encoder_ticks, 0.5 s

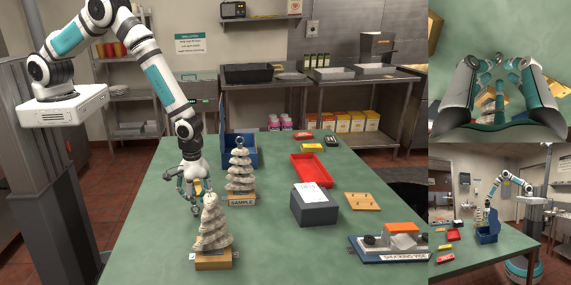R joints 23 55 97 1 28 -100, 555 -211 77, 0 0 -100, 24 97 0, 34, tips 0 -25 147, 23 -7 146, 15 20 146, -14 20 146, -24 -8 147. Torso joints 888. Base. Camera 654 -1022 633, -3 91 -41, 100 1 -5
2314,2671,3151,2056,2368,908,34,0,-25,147,23,-7,146,15,20,146,-14,20,146,-24,-8,147,888,0,0,2048

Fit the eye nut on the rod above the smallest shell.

2323,2752,3112,2046,2326,907,33,0,-25,147,24,-7,147,14,20,146,-14,20,146,-24,-8,147,888,0,0,2048
